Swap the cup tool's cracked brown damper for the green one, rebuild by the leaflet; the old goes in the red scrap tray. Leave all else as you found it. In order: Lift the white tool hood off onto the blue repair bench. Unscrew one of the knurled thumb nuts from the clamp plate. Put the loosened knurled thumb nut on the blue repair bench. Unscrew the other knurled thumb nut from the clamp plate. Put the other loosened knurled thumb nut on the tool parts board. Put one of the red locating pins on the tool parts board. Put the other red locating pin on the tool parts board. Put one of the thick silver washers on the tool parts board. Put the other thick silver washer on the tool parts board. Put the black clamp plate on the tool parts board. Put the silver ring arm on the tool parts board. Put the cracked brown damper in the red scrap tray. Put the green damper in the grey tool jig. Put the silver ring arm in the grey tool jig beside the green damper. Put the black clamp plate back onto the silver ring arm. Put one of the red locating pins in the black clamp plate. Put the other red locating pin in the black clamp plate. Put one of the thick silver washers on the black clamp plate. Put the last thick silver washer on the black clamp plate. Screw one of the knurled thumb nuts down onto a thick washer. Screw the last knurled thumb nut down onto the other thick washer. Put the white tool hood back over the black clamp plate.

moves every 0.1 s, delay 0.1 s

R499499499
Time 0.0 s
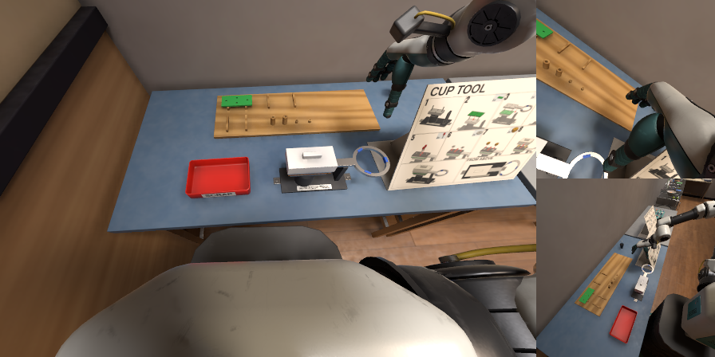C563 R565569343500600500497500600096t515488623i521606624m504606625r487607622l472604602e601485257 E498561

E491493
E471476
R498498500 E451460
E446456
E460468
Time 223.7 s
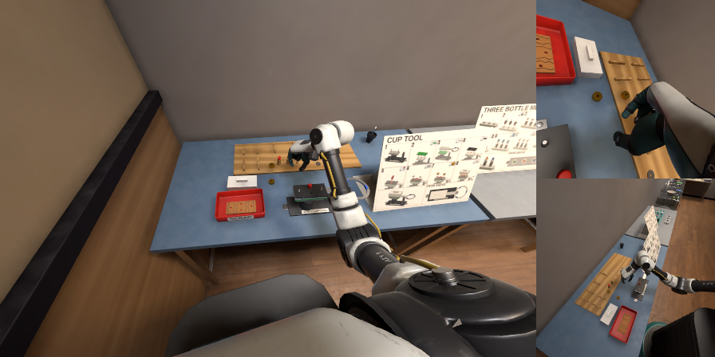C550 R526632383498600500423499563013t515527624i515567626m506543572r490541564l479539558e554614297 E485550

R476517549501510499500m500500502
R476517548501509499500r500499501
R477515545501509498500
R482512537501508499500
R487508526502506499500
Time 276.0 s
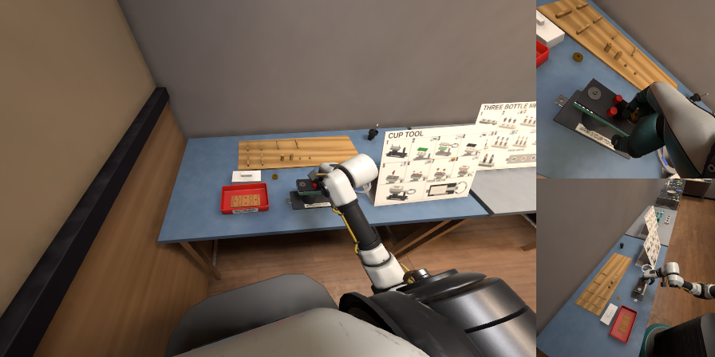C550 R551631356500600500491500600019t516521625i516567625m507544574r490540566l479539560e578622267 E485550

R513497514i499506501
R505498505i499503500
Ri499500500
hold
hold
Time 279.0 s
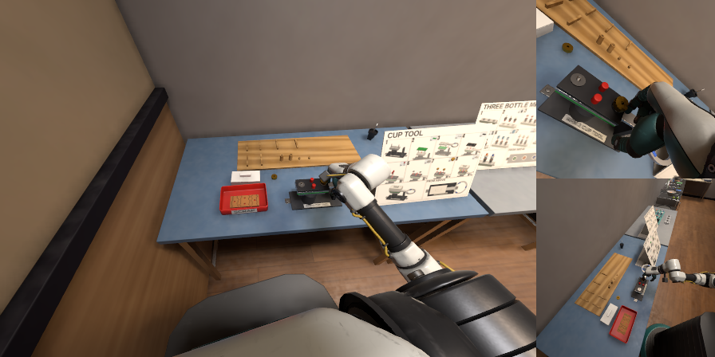C550 R557631352501600500492500600023t516521625i513576625m507544574r490540566l479539560e591614261 E485550

R472499504i502495500
R480500516i501500500
R493500522i500502501
R507500519i500503501
R515499511
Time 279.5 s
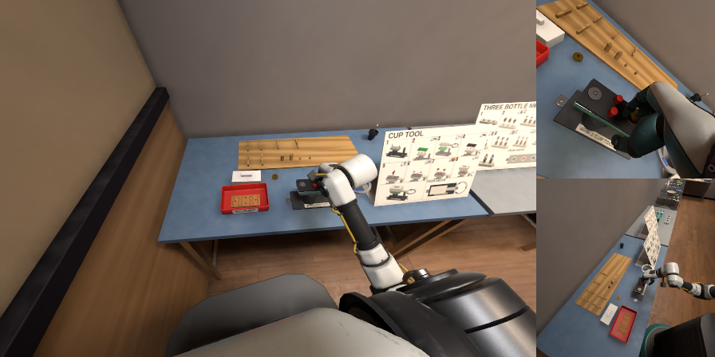C550 R551631356500600500491500600020t516522625i516569625m507544574r490540566l479539560e577622267 E485550

R519498502i499505500
R518499494i498501499
R512499486i498497499
R506498482i499495500
R505498484i500494500
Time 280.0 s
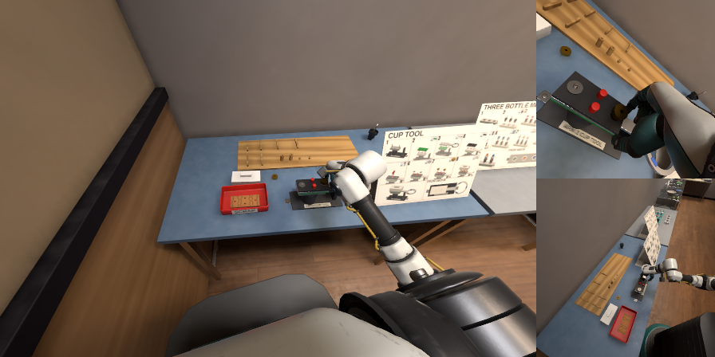C550 R557631355500600500491500600024t516522625i514577625m506544574r490540566l479539560e593612263 E485550

R506498491i501493500
R503499508i501495499
R496499523i501499500
R484499526i500501500
R476498519500499500500
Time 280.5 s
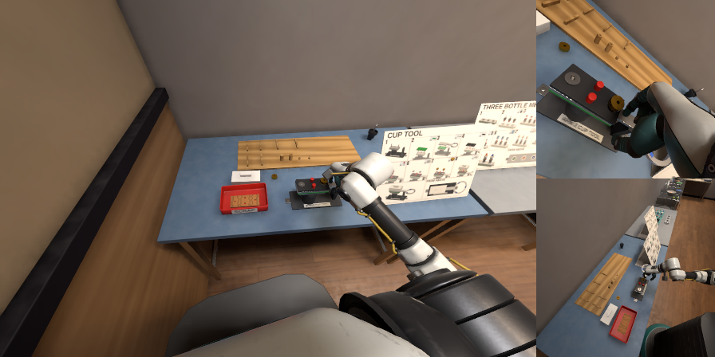C550 R559631358500600500491500600021t516521625i515571625m507544574r490540566l479539560e589614267 E485550

R480497509500493500500i500501500
R491498502500487499500
R499498499500483499500
R500499498500482500500
R499498499500482501500
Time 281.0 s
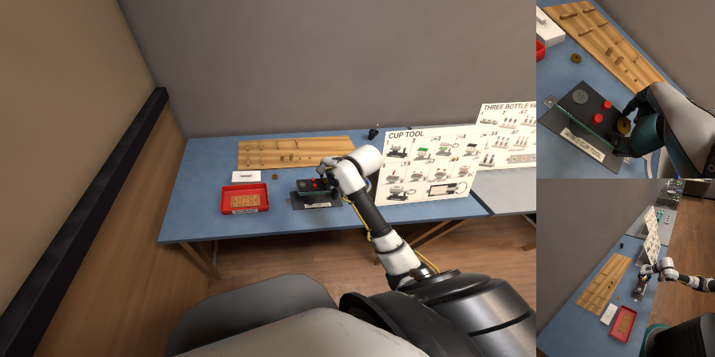C550 R553631361501600500473500596022t516521625i515572625m507544574r490540566l479539560e589614270 E485550

R497499499500480501500
R497499500500469500500
R498499500500457500500
R500498500500450500500
R500498500500449501500
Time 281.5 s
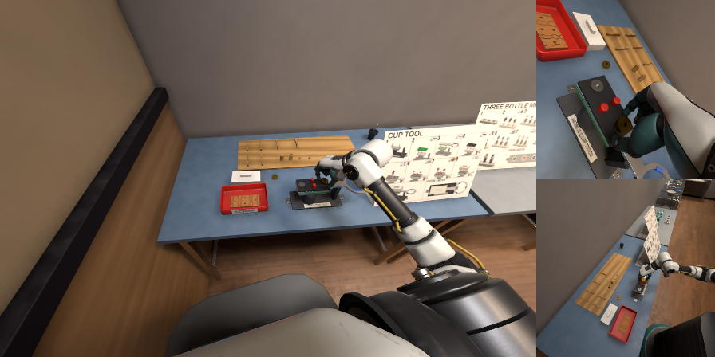C550 R553631361501600500427501569022t516521625i515572625m507544574r490540566l479539560e600601275 E485550

R499498500499448501500
R498498500499450501500
R498498499500465501500
R498498499500484500500
hold
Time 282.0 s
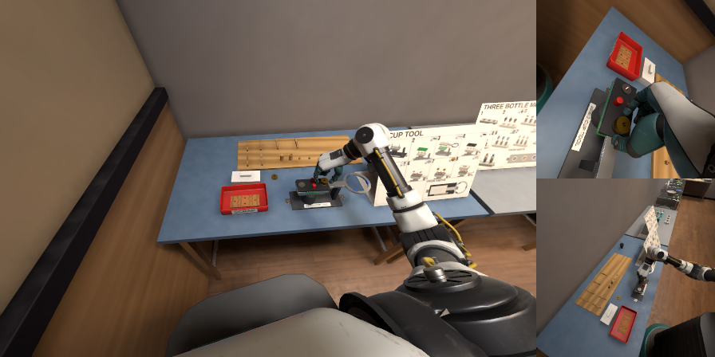C550 R553631360500600500400500501022t516521625i515572625m507544574r490540566l479539560e591603288 E485550

hold
hold
hold
Rt500506500i500495500
hold
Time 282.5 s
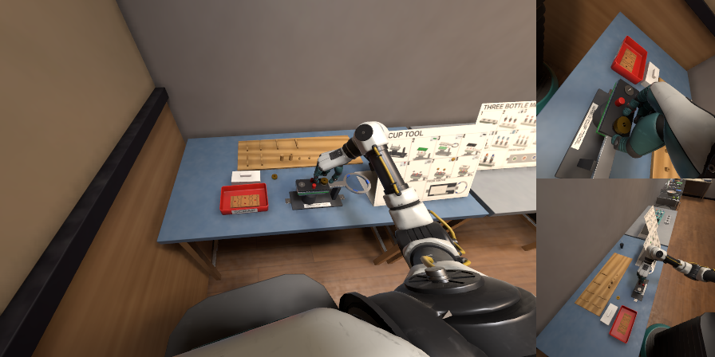C550 R553631361500600500400500500020t516523625i515571625m507544574r490540566l479539560e590603289 E485550

Rt499506500i500495500
Rt499500500i500495500
Rt500501500i500497500
Rt500507498i500495498
Rt501514497i502490497m500500497r500500497l500500498
Rt501519494i502484495l501500497
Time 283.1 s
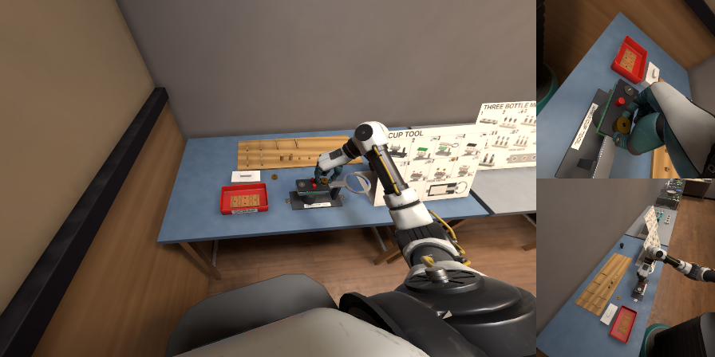C550 R553631361500600500400500500012t515527625i515565625m507544574r490540566l479539559e590603289 E485550

Rm500500497r500500497
R499498499500507500500t501519494i503483495m500500497r500500497l501501497
R499498499500514500500m500500497r500500497
R499498499500518500500t501519494i503483494m500500497r500500497l500500498
R499498499500518500500t502520494m500500497r500500497l500500498
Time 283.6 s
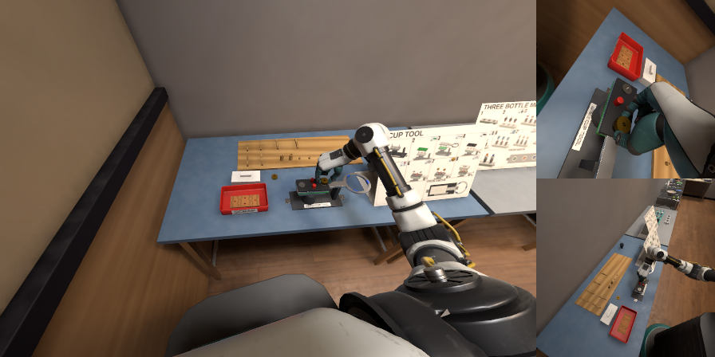C550 R553631361500600500401500512011t514528624i516564625m507544569r490540561l479540555e594602285 E485550

R499498499501518500500t504520494i502482494m500500497l500500498
R499498499501518500500m500500497r500501498l500501498
R499498500501518500500t506520494m500500497
R499499500500519500500
R499499500500522500500m500501498r500501499l500501499
